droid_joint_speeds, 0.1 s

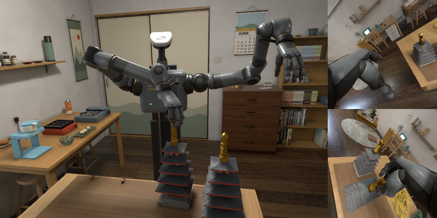R joints 119 54 -100 120 80 -51 72, 528 57 372, -1 0 -100, 89 45 -1, 33, tips 17 22 124, 26 71 125, 6 71 124, -13 40 66. L joints 27 93 17 95 90 -96 12, 497 504 545, 0 -1 -100, -100 0 0, 96, tips 17 13 122, 29 -106 123, 6 -107 125, -18 -107 121. Torso joints 693. Base. Camera 1400 44 681, -96 -3 -28, -2 100 -4

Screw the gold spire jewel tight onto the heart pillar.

[-0.41, 0.13, 0.43, -0.32, 1.17, 0.36, -2.52, 0.71, -0.003, 0.036, 0.002, -0.005, -0.029, 0.000, 0.000, -0.035, 0.000, 0.000, 0.000, 0.000, 0.02, 0.01, -0.04, 0.00, 0.01, 0.01, 0.01, 0.00, 0.000, 0.000, 0.000, 0.000, 0.000, 0.000, 0.000, 0.000, 0.000, 0.000, 0.000, 0.000, 0.001, 0.000, 0.000, 0.00]
